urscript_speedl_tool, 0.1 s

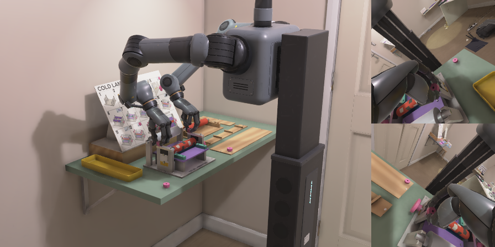R 20 677 2025, 0 100 0, 79 0 -61, 15, tips 18 31 123, 25 63 124, 6 63 124, -14 43 56. L -108 677 1856, 0 100 0, -80 0 60, 15, tips 17 -31 123, 25 -64 124, 6 -62 123, -14 -42 56. Base. Camera 799, 0 31 95, 100 0 0

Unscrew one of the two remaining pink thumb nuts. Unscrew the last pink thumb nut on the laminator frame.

speedl(in_tool([0.000, 0.000, 0.000, -0.03, -0.01, -2.04]), a=5) # right
rq_move(255) # right
set_thumb([0.000, 0.000, 0.000]) # right
set_index([0.000, 0.000, 0.000]) # right
set_middle([0.000, 0.000, 0.000]) # right
set_ring([0.000, 0.000, 0.000]) # right
speedl(in_tool([-0.002, -0.010, 0.000, 0.02, 0.00, -2.04]), a=5) # left
rq_move(253) # left
set_thumb([0.005, -0.012, -0.005]) # left
set_index([0.000, 0.010, 0.000]) # left
set_middle([0.000, 0.010, -0.006]) # left
set_ring([0.000, 0.000, 0.000]) # left
set_base([0.000, 0.000, 0.00])
